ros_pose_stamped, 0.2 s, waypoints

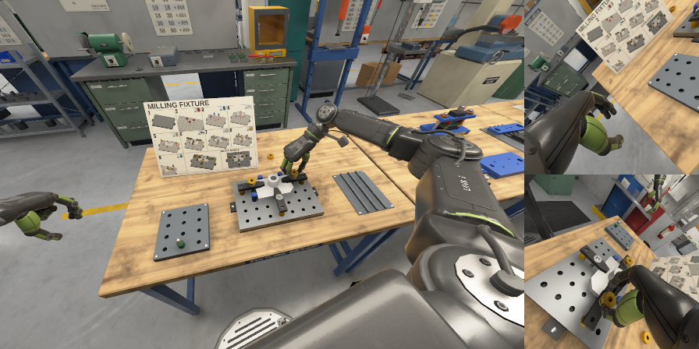R 482 -324 96, 0 0 -100, 0 100 0, 24, tips 14 26 124, 24 66 125, 6 66 125, -10 42 56, -22 42 51. L 489 333 161, -1 0 -100, -90 43 1, 39, tips 15 -20 124, 24 -74 125, 6 -74 125, -10 -40 66, -21 -39 59. Base. Head -23 46. Camera 97 -31 571, 64 -27 -72, -39 -92 0
right_pose: {position: {x: 0.4817, y: -0.3241, z: 0.0965}, orientation: {x: 0.002, y: -1.000, z: 0.001, w: 0.001}}
right_gripper: {position: 0.0245}
right_thumb: {thumb_x: 0.0145, thumb_y: 0.0263, thumb_z: 0.1241}
right_index: {index_x: 0.0242, index_y: 0.0655, index_z: 0.1254}
right_middle: {middle_x: 0.0062, middle_y: 0.0660, middle_z: 0.1249}
right_ring: {ring_x: -0.0098, ring_y: 0.0424, ring_z: 0.0561}
right_little: {little_x: -0.0219, little_y: 0.0420, little_z: 0.0508}
left_pose: {position: {x: 0.4895, y: 0.3326, z: 0.1611}, orientation: {x: 0.536, y: -0.844, z: -0.002, w: 0.004}}
left_gripper: {position: 0.0394}
left_thumb: {thumb_x: 0.0155, thumb_y: -0.0197, thumb_z: 0.1241}
left_index: {index_x: 0.0237, index_y: -0.0741, index_z: 0.1249}
left_middle: {middle_x: 0.0064, middle_y: -0.0741, middle_z: 0.1250}
left_ring: {ring_x: -0.0096, ring_y: -0.0403, ring_z: 0.0661}
left_little: {little_x: -0.0214, little_y: -0.0391, little_z: 0.0592}
base: {forward: 0.0000, left: 0.0000, turn_left: 0.000}
head: {pan: -0.401, tilt: 0.804}

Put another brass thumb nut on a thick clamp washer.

right_pose: {position: {x: 0.4808, y: -0.3257, z: 0.0965}, orientation: {x: -0.215, y: -0.977, z: 0.003, w: -0.003}}
right_gripper: {position: 0.0097}
right_thumb: {thumb_x: 0.0170, thumb_y: 0.0401, thumb_z: 0.1202}
right_index: {index_x: 0.0230, index_y: 0.0594, index_z: 0.1231}
right_middle: {middle_x: 0.0062, middle_y: 0.0607, middle_z: 0.1228}
right_ring: {ring_x: -0.0099, ring_y: 0.0425, ring_z: 0.0560}
right_little: {little_x: -0.0213, little_y: 0.0412, little_z: 0.0516}
left_pose: {position: {x: 0.4896, y: 0.3326, z: 0.1612}, orientation: {x: 0.536, y: -0.844, z: -0.002, w: 0.004}}
left_thumb: {thumb_x: 0.0153, thumb_y: -0.0198, thumb_z: 0.1241}
left_middle: {middle_x: 0.0057, middle_y: -0.0745, middle_z: 0.1248}
left_little: {little_x: -0.0210, little_y: -0.0390, little_z: 0.0588}
